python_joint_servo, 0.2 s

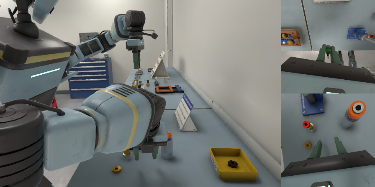R joints 111 37 -92 102 -81 63 -40, 487 -73 50, -8 44 -89, 98 17 0, 42. L joints 145 64 -91 113 111 -106 42, 426 325 275, -1 0 -100, -18 -98 0, 16. Torso joints 380. Base. Camera 543 -631 386, -11 96 -25, 99 10 -4
right.servo_j([1.935, 0.651, -1.606, 1.781, -1.413, 1.104, -0.690])
right.gripper.move(0.042)
left.servo_j([2.538, 1.115, -1.584, 1.971, 1.930, -1.856, 0.725])
left.gripper.move(0.016)
torso.move(0.380)
base.move(0.000, 0.000, 0.000)

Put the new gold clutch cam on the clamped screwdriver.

right.servo_j([1.927, 0.716, -1.619, 1.922, -1.463, 1.080, -0.606])
left.gripper.move(0.000)
